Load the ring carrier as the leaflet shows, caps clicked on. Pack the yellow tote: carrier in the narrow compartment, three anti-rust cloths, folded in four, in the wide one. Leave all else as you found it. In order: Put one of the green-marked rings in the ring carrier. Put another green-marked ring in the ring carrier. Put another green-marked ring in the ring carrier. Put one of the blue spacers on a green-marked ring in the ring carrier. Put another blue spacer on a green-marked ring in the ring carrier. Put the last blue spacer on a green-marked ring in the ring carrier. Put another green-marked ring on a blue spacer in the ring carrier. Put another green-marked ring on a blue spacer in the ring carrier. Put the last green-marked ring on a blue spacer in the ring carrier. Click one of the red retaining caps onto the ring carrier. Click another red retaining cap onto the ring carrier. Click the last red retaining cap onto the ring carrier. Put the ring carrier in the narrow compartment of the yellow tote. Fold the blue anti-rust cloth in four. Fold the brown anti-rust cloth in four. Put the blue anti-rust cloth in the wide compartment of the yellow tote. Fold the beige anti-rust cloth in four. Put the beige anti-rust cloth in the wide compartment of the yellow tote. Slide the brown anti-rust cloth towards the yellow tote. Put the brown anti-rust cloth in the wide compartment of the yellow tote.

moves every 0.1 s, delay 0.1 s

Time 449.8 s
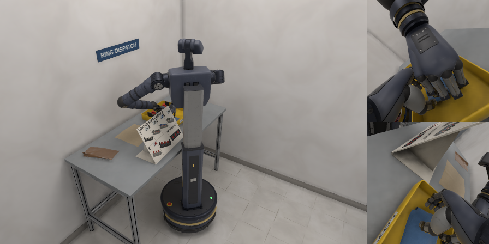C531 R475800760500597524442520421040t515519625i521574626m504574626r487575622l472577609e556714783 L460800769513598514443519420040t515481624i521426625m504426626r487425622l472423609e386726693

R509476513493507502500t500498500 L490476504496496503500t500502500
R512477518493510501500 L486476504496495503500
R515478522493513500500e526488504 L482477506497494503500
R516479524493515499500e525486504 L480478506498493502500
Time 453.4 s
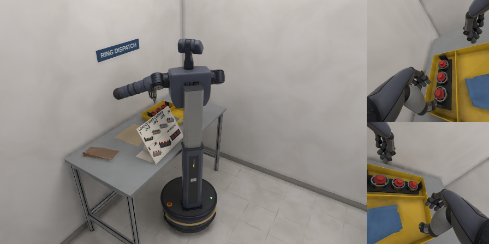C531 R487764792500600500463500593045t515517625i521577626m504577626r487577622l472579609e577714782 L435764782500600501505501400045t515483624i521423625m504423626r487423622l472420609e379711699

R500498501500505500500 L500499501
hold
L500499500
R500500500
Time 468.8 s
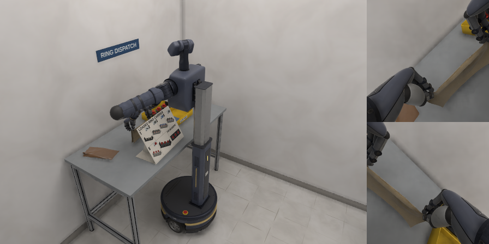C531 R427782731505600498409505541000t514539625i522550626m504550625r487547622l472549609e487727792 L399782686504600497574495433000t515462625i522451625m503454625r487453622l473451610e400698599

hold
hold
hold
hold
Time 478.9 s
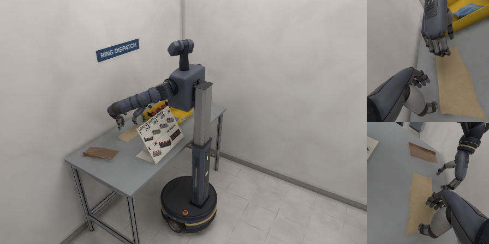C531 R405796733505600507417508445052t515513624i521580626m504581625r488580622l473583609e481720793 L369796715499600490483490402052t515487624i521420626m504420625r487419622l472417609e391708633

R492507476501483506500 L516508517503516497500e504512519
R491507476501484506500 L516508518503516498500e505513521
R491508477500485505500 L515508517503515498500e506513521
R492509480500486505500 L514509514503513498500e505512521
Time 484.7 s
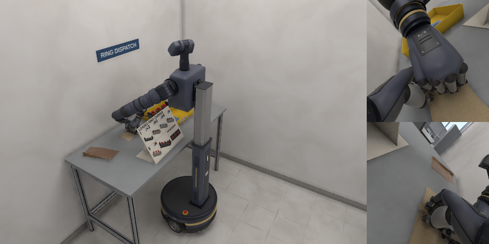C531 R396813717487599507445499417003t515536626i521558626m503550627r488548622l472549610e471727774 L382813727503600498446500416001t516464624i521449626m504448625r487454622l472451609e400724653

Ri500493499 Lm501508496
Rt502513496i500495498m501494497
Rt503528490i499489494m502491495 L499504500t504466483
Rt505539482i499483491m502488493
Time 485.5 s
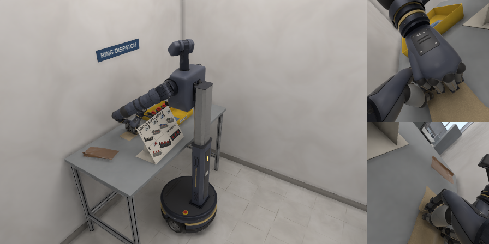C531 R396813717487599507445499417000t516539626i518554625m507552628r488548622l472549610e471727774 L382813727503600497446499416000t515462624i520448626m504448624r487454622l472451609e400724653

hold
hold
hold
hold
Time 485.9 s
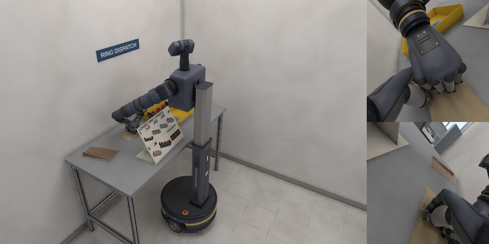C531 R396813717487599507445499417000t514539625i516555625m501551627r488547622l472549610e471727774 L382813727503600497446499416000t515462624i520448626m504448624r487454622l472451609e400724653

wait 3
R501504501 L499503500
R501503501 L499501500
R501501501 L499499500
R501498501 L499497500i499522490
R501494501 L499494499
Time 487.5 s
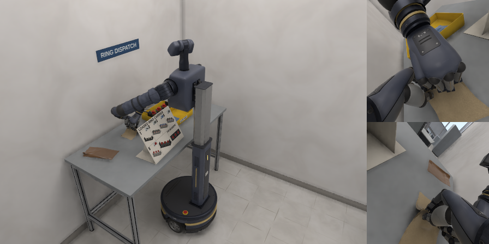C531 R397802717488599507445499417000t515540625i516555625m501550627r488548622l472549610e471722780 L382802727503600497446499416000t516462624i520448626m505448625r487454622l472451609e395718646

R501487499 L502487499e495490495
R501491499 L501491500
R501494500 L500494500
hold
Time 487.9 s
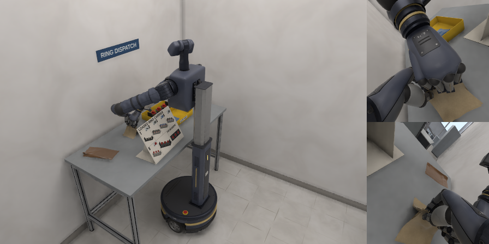C531 R398796716488599507445500417000t515540625i516555625m501550627r488547622l472549610e471719782 L383796726503600497446499416000t516462624i520448626m505448625r487454622l472451609e393714643

hold
hold
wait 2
R500500499
hold
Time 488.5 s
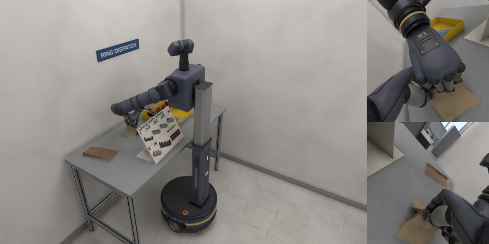C531 R398795716488599507445500417000t515540625i516555625m501550627r488547622l472549610e471719783 L383795726503600497446499416000t516462624i520448626m505448625r487454622l472451609e393714643

hold
R501500500
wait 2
R500498500 L500497500
R501494500e498494502 L501494500
R501489500 L501489500
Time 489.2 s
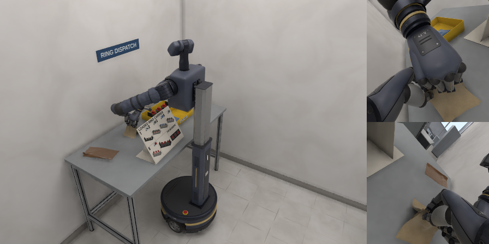C531 R398795716488599507445500417000t515540625i516555625m501550627r488547622l472549610e471719783 L383795726503600497446499416000t516462624i520448626m505448625r487454622l472451609e393714643

R501485500500499500500 L500485499
R501479500 L500479499
R502475500 L501475500
R503473500500499500500 L502473500500499500500
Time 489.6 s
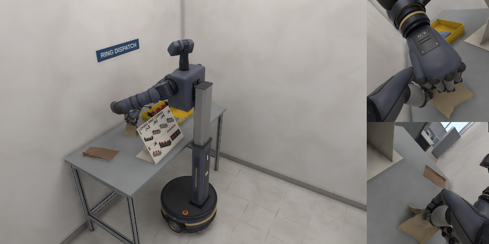C531 R398789716488599507446500416000t515540625i516555625m501550627r488548622l472549610e470715785 L383789726503600497446499416000t516462624i520448626m505448625r487454622l472451609e392710641

R504472501500497500500 L503472499500497500500e494483490
R505471502500495500500 L505472499500495500500e495482487
R508472503500493499500 L506471498500492500500e496482485
R510471504500490499500 L507471497500489499500e497481482
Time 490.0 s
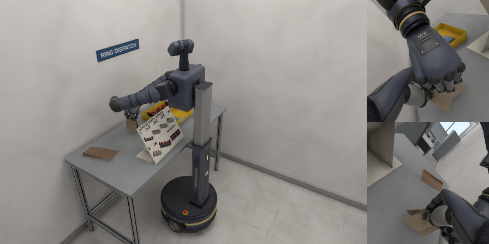C531 R400777717487599507449499414000t515540625i516555625m501550627r488547622l472549610e471709789 L384777726502600498449499414000t515462624i520448626m505448625r487454622l472451609e390704636

R512471505500487500500 L509471497500488499500e497480483
R513471505500486500500 L510471498500487500500e498480483
R513472506500486499500 L510472498500486500500e499480484
R511476505500488499500 L508476498500487500500e500483486
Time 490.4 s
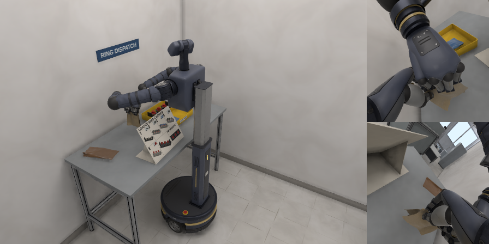C531 R405765718486599505465500406000t515540625i516555625m501550627r488547622l472549610e473702794 L388764725503600498465499406000t515462624i520448626m505448625r487454622l472451609e388695629

R510482504500490500500 L507482498500490500500e500487491
R506487503500493500500 L505487499500493500500e500490494
R504492502500496499500 L502492499500496499500e500494496
L501496499
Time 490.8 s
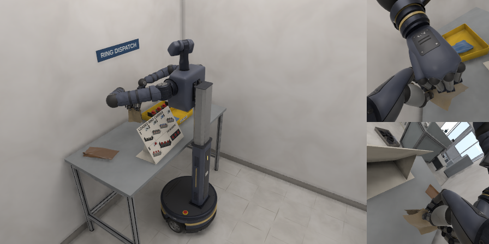C531 R409756720486599503480500402000t515540625i516555625m501550627r488547622l472549610e474698797 L391756724503600499480500402000t515462624i520448626m505448625r487454622l472451609e388689624

R501499500
R500499500500500500500
hold
hold
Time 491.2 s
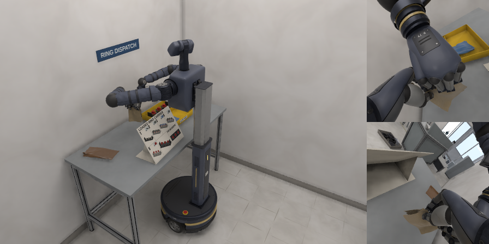C531 R409755720487599502482500402000t515540625i516555625m501550627r488547622l472549610e474698797 L391755724504600499482500402000t515462624i520448626m505448625r487454622l472451609e388688624

hold
hold
hold
hold
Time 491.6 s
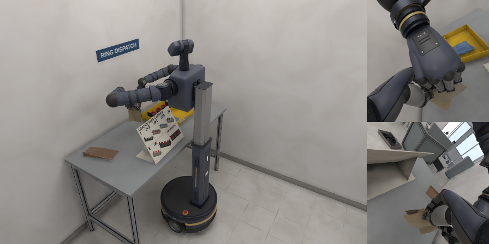C531 R409755721486599502482500402000t515540625i516555625m501550627r488547622l472549610e474698797 L391755724504600499482500402000t515462624i520448626m505448625r487454622l472451609e388688624

B500500495
B500500485
B500500471
R501500502 L501500502 B500500459
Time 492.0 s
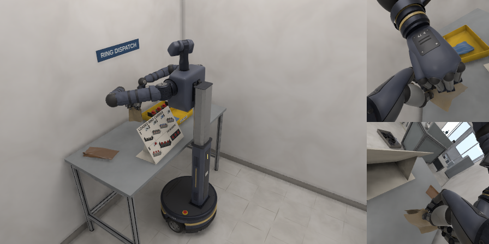C531 R410755722487599503480500402000t515540625i516555625m501550627r488547622l472549610e476698798 L392755725504600499480500402000t515462624i520448626m505448625r487454622l472451609e387688626

L501500503 B500500449
B500500440
R501500501 L501500501 B500500433
B500500427
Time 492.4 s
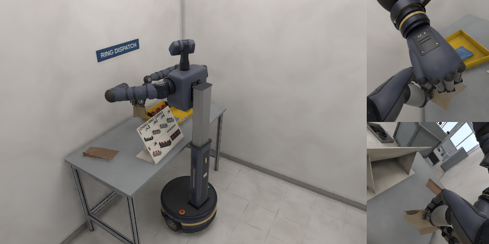C531 R417755737487599505466500406000t515540625i516555625m501550627r488547622l472549610e494698802 L400755743504600498466500406000t515462624i520448626m505448625r487454622l472451609e381688645

L501499500 B500500424
R502500500 B500500422
B500500423
R501500500 B500500425
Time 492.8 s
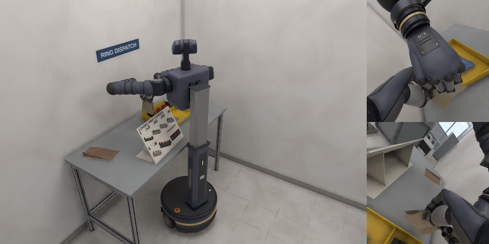C531 R432755757488599507446500416000t515540625i516555625m501550627r488547622l472549610e522698803 L417755767503600498446500416000t516462624i520448626m505448625r487454622l472451609e377688676

Li498523489 B500500429
B500500435
Lm499510495 B500500444
B500500454
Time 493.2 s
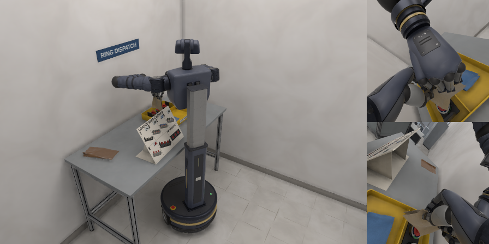C531 R451755773490599510429500430000t515540625i516555625m501550627r488547622l472549610e548698799 L438755786503600497429500430000t516462624i522448626m505447625r487454622l472451609e379688705

R499499499 L499500499t504465482 B500500464
B500500476
L498500499 B500500488
R498500499
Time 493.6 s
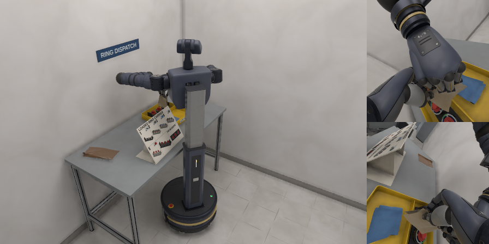C531 R462755779491599511422500438000t515540625i516556625m501550627r488547622l472549610e561698794 L451755793502600497422500438000t516462624i522448626m503448625r487454622l472451609e383688720

L498500499
hold
hold
hold
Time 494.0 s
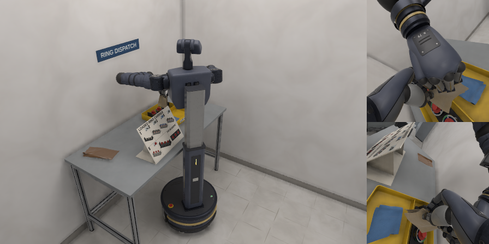C531 R462755779492599511421500438000t515540625i516556625m501550627r488547622l472549610e562698794 L451755793502600497421500438000t516462624i522448626m503448625r487454622l472451609e383688721

hold
hold
hold
hold
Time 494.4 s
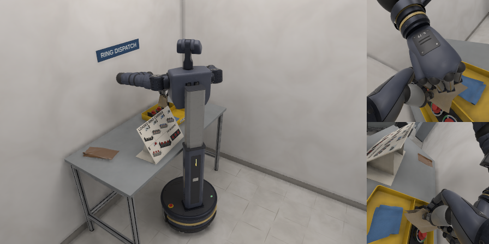C531 R462755779491599511421500438000t515540625i516556625m501550627r488547622l472549610e562698794 L451755793502600497421500438000t516462624i522448626m503448625r487454622l472451609e383688720

hold
hold
hold
R503500501500499500500 L503500501500499500500
R506500503 L506500502
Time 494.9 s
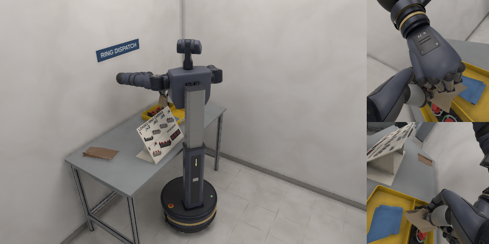C531 R462755779491599511421500438000t515540625i516556625m501550627r488547622l472549610e562698794 L451755793502600497421500438000t516462624i522448626m503448625r487454622l472451609e383688720

R512501506500498500500 L510501505500497500500
R518501509500496500500 L515501507500496500500
R523502512500494500500 L520501509500495500500
R527502514500494500500 L524501511500494500500
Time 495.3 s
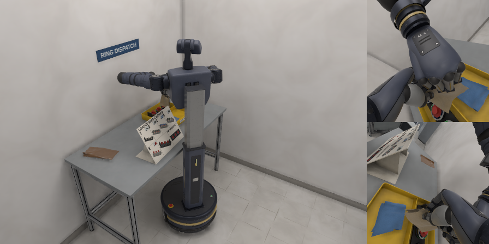C531 R468755782491599510424500435000t515540625i516556625m501550627r488547622l472549610e566699794 L456755796503600497424500435000t516462624i522448626m503448625r487454622l472451609e385689724

R530502515500493500500 L527502512500493500500
R531502516500493500500 L528502513501492500500
R531503516500493500500e521499497 L527503513501492500500e518498521
R530503516500493499500e519497497 L527503512500493500500
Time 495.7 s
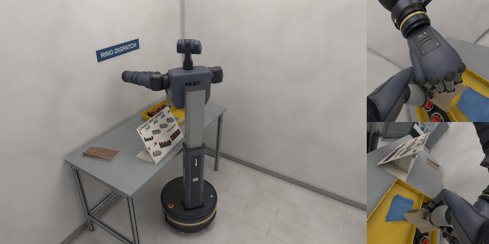C531 R480756789489599510431500427000t515540625i516556625m501550627r488547622l472549610e575700792 L467756801503600497432500427000t516462624i522448626m503448625r487454622l472451609e391689732

R528503516500493499500e517499496 L525503512500494500500
R526504515499494499500e514501496 L523505512500494500500
R523507514499495499500e512502496 L520506512500495500500
R520508514500496500500e509502497 L518508512501496500500
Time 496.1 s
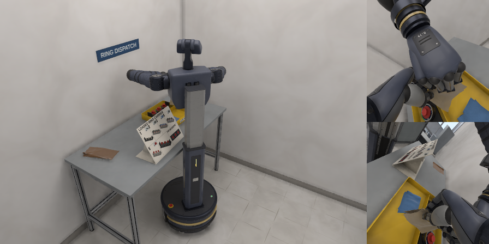C531 R492758796489599508439500421000t515540625i516556625m501550627r488547622l472549610e583700791 L478758807503600497439500421000t516462624i522448626m503448625r487454622l472451609e399689741

R517509514500497500500 L515509512501496500500
R515511513500497499500 L513510511
R513511512500497499500 L512511511500498500500
R513511512500498500500 L512511511500498500500
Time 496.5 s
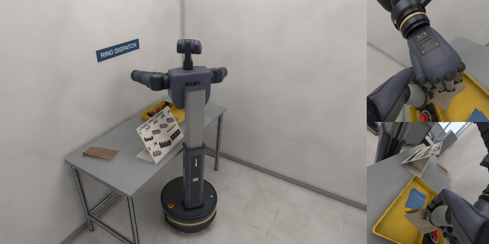C531 R499763802489599507443500418000t515541625i516556625m501550627r488547622l472549610e586701789 L485762812504600497443500418000t516462624i522448626m503448625r487454622l472451609e406693746

R512512512500498500500 L511511511500498500500
R511513511t504537480 L510512510501498500500
R509513509501499500500 L508513509
R508514508 L507514507500499500500
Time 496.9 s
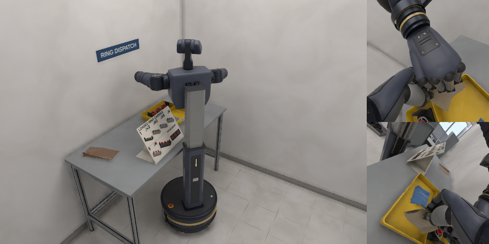C531 R504768807488599507445499416000t516541625i516556625m501550627r488547622l472549610e586704789 L489767816504600498445500416000t516462624i522448626m503448625r487454622l472451609e412696750

R506515506 L505515505
R504515505 L503516505
R503515504 L502516504
R502515504 L502515504
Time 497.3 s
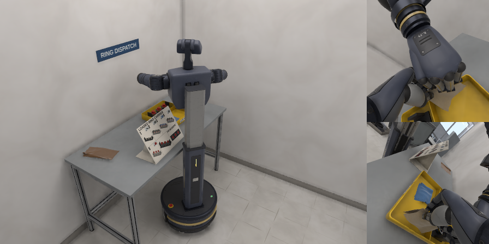C531 R506774809488599507445500416000t516541625i516556625m501550627r488547622l472549610e586707788 L491774819504600497446499416000t516462624i522448626m503448625r487454622l472451609e417701751

R502513503 L502513503
R502510502e498501500 L502510502
R502507501 L501506502
R501504501 L500504501
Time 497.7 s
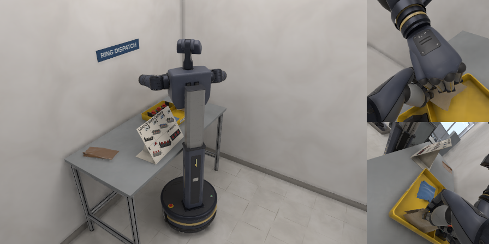C531 R507780811488599508445500416000t516541625i516556625m501550627r488547622l472549610e585709787 L492779820504600497446500416000t516462624i522448626m503448625r487454622l472451609e420704752

hold
L500501500
hold
hold
hold
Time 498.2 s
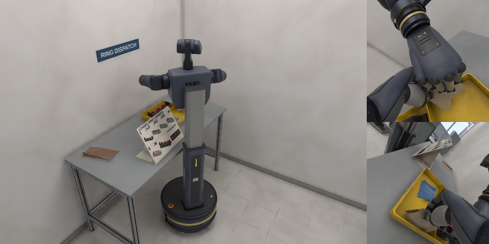C531 R507780811488599508445500416000t516541625i516556625m501550627r488547622l472549610e584709787 L492780821504600497446500416000t516462624i522448626m503448625r487454622l472451609e421705752

hold
hold
R501499501 L500499500
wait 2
L500500500
hold
